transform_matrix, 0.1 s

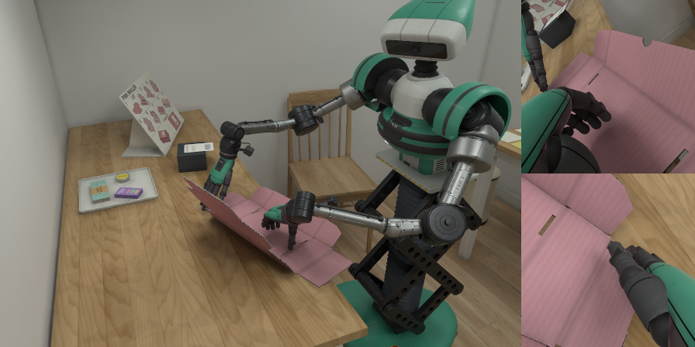R 582 -212 879, -36 -11 -93, 89 25 -37, 30, tips 55 104 74, 27 143 97, 4 154 100, -18 145 97, -40 123 85. L 512 63 874, 2 -15 -99, -7 99 -15, 76, tips 15 -1 124, 21 -92 125, 4 -92 125, -13 -93 122, -28 -93 108. Base. Camera 907 963 1605, -30 -83 -47, -93 36 -2
right matrix: -0.279 0.892 -0.355 0.582 0.960 0.255 -0.114 -0.212 -0.011 -0.373 -0.928 0.879; gripper: 0.030; thumb: 0.055 0.104 0.074; index: 0.027 0.143 0.097; middle: 0.004 0.154 0.100; ring: -0.018 0.145 0.097; little: -0.040 0.123 0.085
left matrix: -0.998 -0.065 0.023 0.512 -0.068 0.986 -0.152 0.063 -0.013 -0.154 -0.988 0.874; gripper: 0.076; thumb: 0.015 -0.001 0.124; index: 0.021 -0.092 0.125; middle: 0.004 -0.092 0.125; ring: -0.013 -0.093 0.122; little: -0.028 -0.093 0.108
base: 0.000 0.000 0.000

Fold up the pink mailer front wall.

right matrix: -0.286 0.883 -0.372 0.557 0.958 0.262 -0.115 -0.227 -0.004 -0.389 -0.921 0.878; gripper: 0.029; index: 0.026 0.143 0.097; middle: 0.004 0.152 0.103; ring: -0.018 0.146 0.097
left matrix: -0.998 -0.064 0.021 0.512 -0.066 0.984 -0.164 0.063 -0.010 -0.165 -0.986 0.868; thumb: 0.013 -0.001 0.125; index: 0.021 -0.093 0.125; middle: 0.004 -0.093 0.125; little: -0.028 -0.094 0.107
